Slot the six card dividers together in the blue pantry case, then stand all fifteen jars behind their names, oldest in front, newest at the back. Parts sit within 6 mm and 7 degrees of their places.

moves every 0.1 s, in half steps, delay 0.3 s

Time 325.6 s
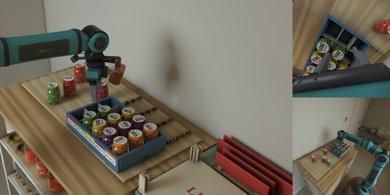C532 R450697573500600500512500599068

R389498587
R387500588
R387506588
R389514588
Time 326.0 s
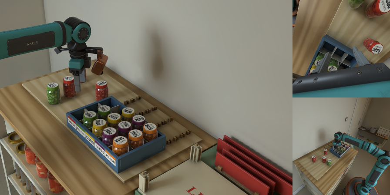C532 R433696588500600500512500599068

R393528585
R399540580
R415546566
R435544550
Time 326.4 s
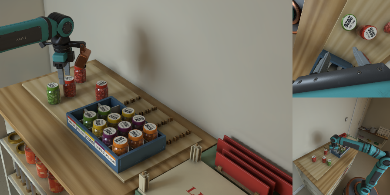C532 R415697602501600500512500599068

R461530529
R479516512
hold
hold
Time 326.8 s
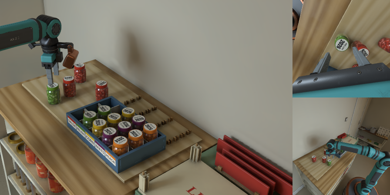C532 R402704613500600500512500599068

hold
hold
R498512498
R498528498
R498542496
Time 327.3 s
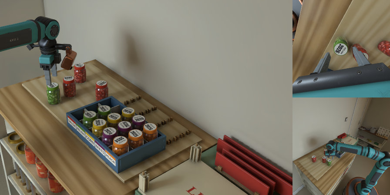C532 R400706614500600500512500599068

R500548496
R500540496
R500528498
R498516498
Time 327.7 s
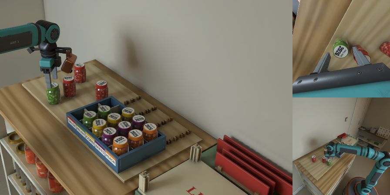C532 R400711614500600500512500599068

hold
hold
R500498496500500500460
R500496496500500500460
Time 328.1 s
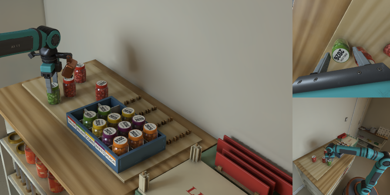C532 R400716614500600500512500599068

R500496498500500500460
R498498500500500500460
R498498500500500500490
R498498498502500500490
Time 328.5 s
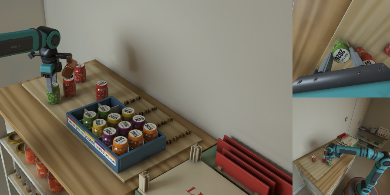C532 R400716614500600500512500599050

R500498498502500500490
hold
hold
hold
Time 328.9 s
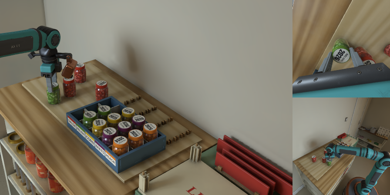C532 R400716614500600500512500599050

hold
R500474498
R504448496
R517410488
R536386478
R562384464
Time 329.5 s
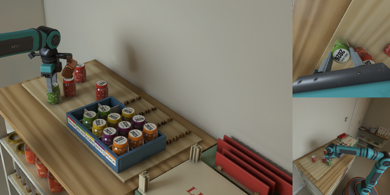C532 R401716614500600500512500599050

R585398452
R606422441
R619442434
R627462429
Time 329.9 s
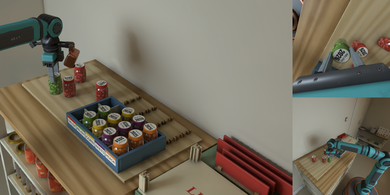C532 R404702612500600500512500599050

R629476429
R630488426
R630492426
R632496426
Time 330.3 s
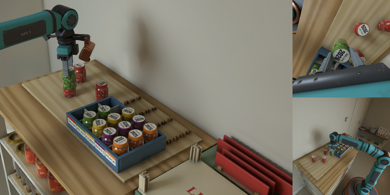C532 R424690602499600501512500599050

R632496426
R632498426
R629498429
R611498437
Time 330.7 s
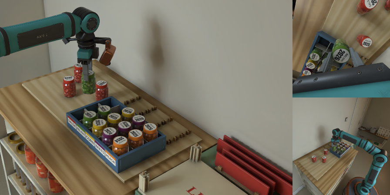C532 R445688591499600501512500599050

R589498449
R555498467
hold
hold
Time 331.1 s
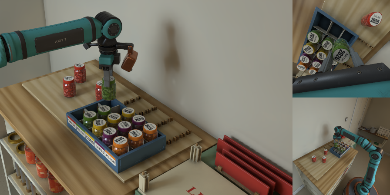C532 R466688580499600500512500599050

hold
hold
R500516498
R500538498
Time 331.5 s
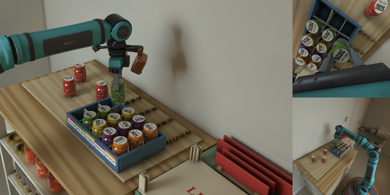C532 R473688576500600500512500599050

R498564498
R498578498
R498582498
R498578498
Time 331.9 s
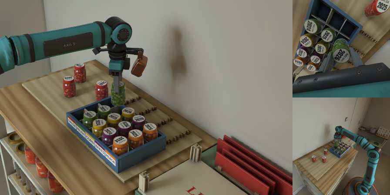C532 R473692576500600500512500599050

R498568498
R498554498
R498538498
R498524498500500500519
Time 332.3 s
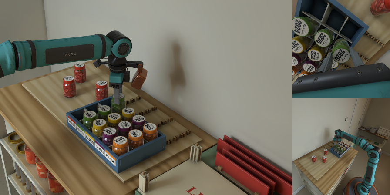C532 R473706576500600500512500599050

R498512498
hold
hold
hold
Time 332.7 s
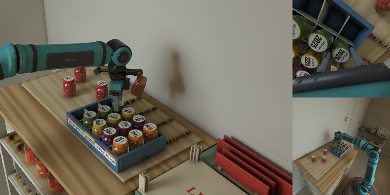C532 R473713576500600500512500599064

hold
R500476498
R498450500
R491418511
R481402526
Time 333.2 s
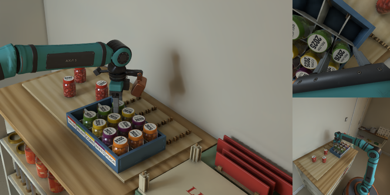C532 R473713576500600500512500599069

R465416559
R448442587
R434470610
R429486619
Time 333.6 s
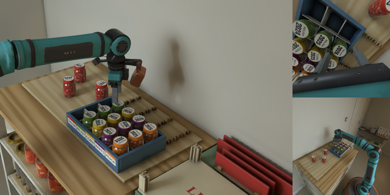C532 R471701578500600500512500599069

R428494621
R428498621
R426498621
R426498621
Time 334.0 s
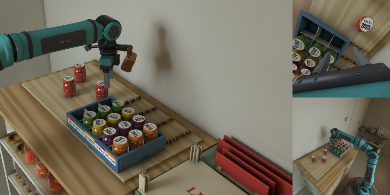C532 R461696596500600500512500599069

R428498621
R428498621
R428498621
R426498621
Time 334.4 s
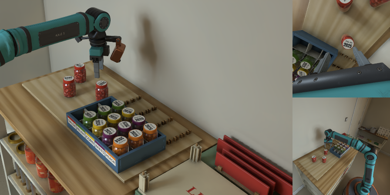C532 R450696616500600499512500599069

R428504621
R427512619
R429528617
R433540611
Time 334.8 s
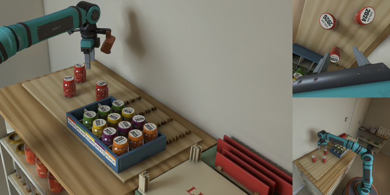C532 R440696634500600500512500599069

R444546591
R458542567
R474528539
hold
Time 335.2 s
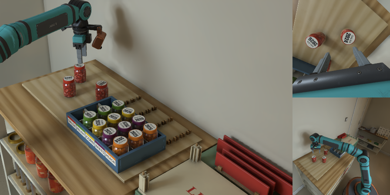C532 R427701655500600500512500599069

hold
hold
hold
R498512498
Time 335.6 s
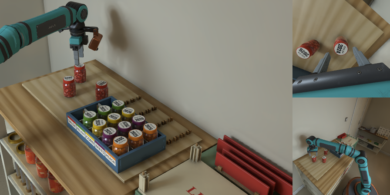C532 R423706662500600500512500599069

R498526496
R498542496
R498546496
R500540498
R500528498
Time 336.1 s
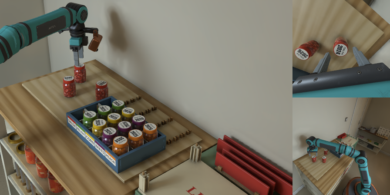C532 R423708663500600500512500599069

R500514498
hold
hold
R498496498500500500460
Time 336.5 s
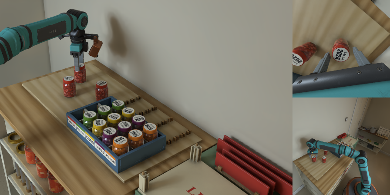C532 R423715663500600500512500599069

R498496498500500500460
R498496498500500500460
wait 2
R500498496500500500460
R500500498500500500460
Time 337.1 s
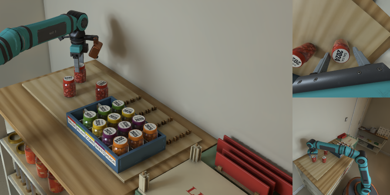C532 R423716663500600500512500599069

R500498498500500500490
R500498498500500498490
R500498498500500498490
hold
hold
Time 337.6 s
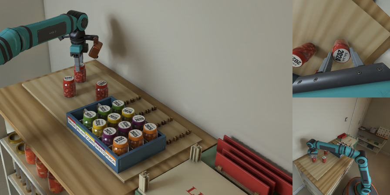C532 R423716662500600500512500599049

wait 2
R500478498
R499452494
R500416480502500500500
R504392463
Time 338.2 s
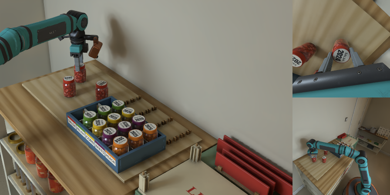C532 R423716662500600500512500599049

R509388437
R510398416
R514416394
R516436379
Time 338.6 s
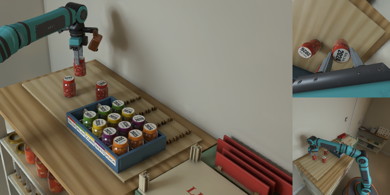C532 R423704659500600500512500599049

R517454371
R519468367
R518480365
R518488365
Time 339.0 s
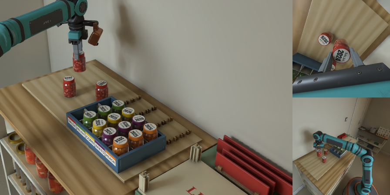C532 R426691643500600501512499599049

R518492363
R518494363
R518494363
R518496363
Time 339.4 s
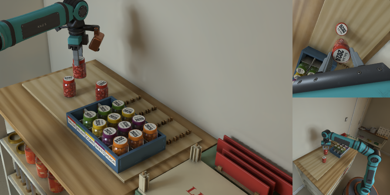C532 R429688624500600501512499599049

R518496363
R518496363
R518496363
R517494367
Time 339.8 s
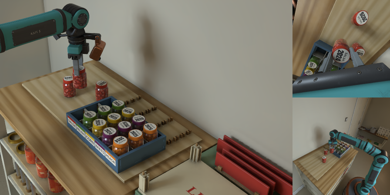C532 R432688599500600501512499599049

R515494384
R511496408
R507496443
hold
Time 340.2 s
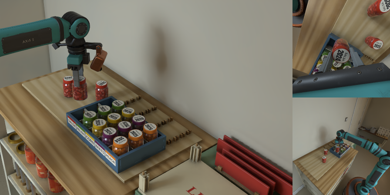C532 R435688578500600501512499599049

R501496490
hold
hold
R498514498
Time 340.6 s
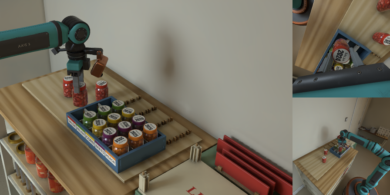C532 R437688568500600500512500599049

R498536496
R498562496
R498578498
R498584498
R500580498
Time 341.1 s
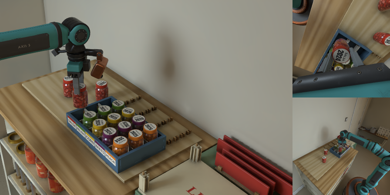C532 R437691568500600500512500599049

R500568498
R498554498
R498538498
R498526498500500500519
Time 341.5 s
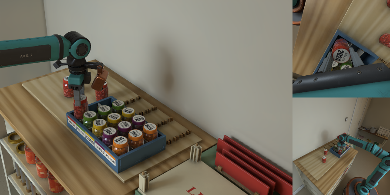C532 R437704568500600500512500599049

hold
hold
hold
hold
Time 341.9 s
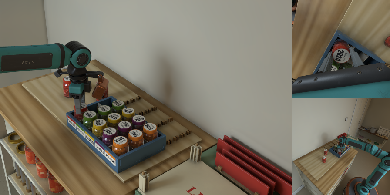C532 R437712568500600500512500599055

hold
R498478498
R500454500
R501420506
R504402516
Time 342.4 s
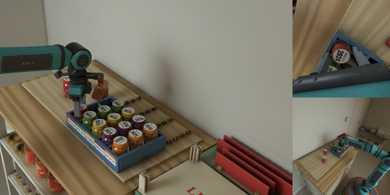C532 R437713568500600500512500599068

R511406545
R521424576
R530454601
R536478615
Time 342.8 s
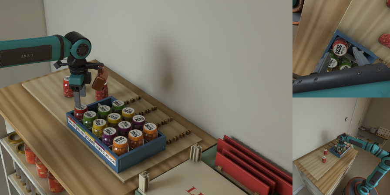C532 R437701570500600500512500599068

R534492621
R534500623
R535510623
R534520619
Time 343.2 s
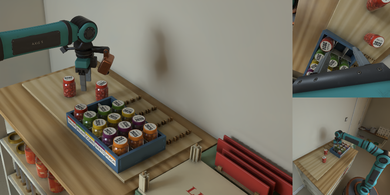C532 R442693585500600500512500599068

R533538613
R530552605
R524556584
R517550560
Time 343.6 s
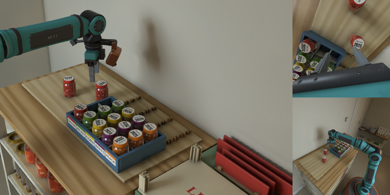C532 R448696606500600500512500599068

R510532535
hold
hold
hold
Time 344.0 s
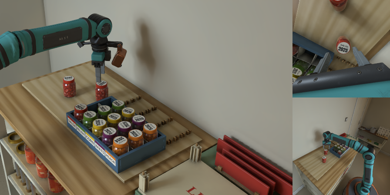C532 R452704619500600500512500599068

hold
R498512498
R498528498
R498542496
R498548496
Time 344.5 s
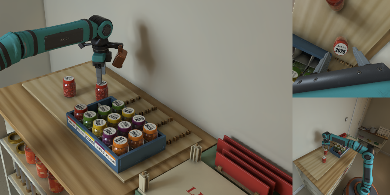C532 R453706621500600500512500599068

R500540496
R500528498
hold
R498504498
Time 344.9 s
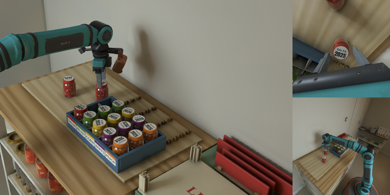C532 R452713621500600500512500599068

hold
R498498496500500500460
R500498498500500500460
R500498498500500500460
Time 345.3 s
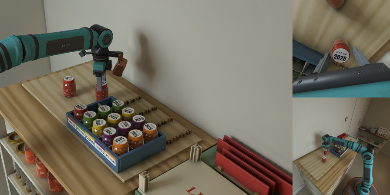C532 R452716621500600500512500599068

R500498500500500500490
R500498498500500498490
R500498498502500498490
hold
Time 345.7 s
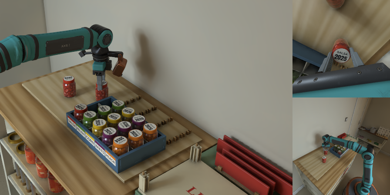C532 R452716621500600500512500599049

hold
hold
hold
hold
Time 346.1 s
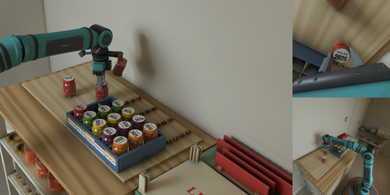C532 R452716620500600500511500599049

R500476498
R499450494
R497414478500500500500
R495388460
R494386432
R493398408
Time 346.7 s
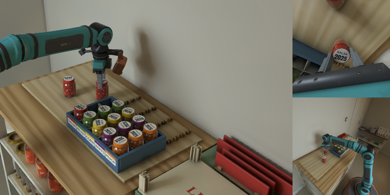C532 R452712620500600500512500599049

R491420386
R491438372
R490458364
R490472362
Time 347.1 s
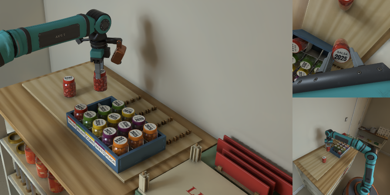C532 R452695610500600500512500599049

R490482378
R491490404
R495494440
hold
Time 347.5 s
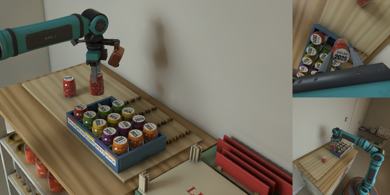C532 R450689588500600500512500599049

R499496488
hold
hold
hold
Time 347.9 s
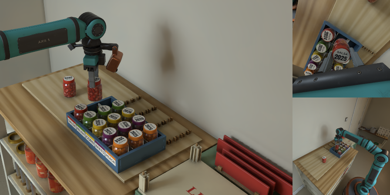C532 R450688579500600500512500599049

hold
R498516498
R498536498
R498562498
R500578498
R500584498
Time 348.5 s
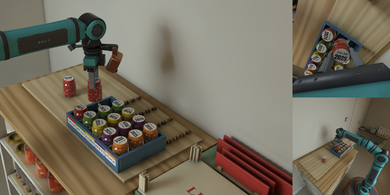C532 R450690578500600500512500599049

R498580498
R498566498
R498552496
R498538496
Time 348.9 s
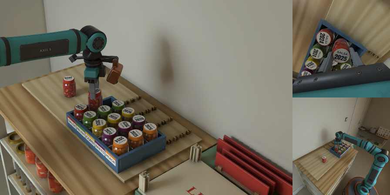C532 R450703578500600500512500599049

R498526498500500500519
hold
R500504498
R500500498
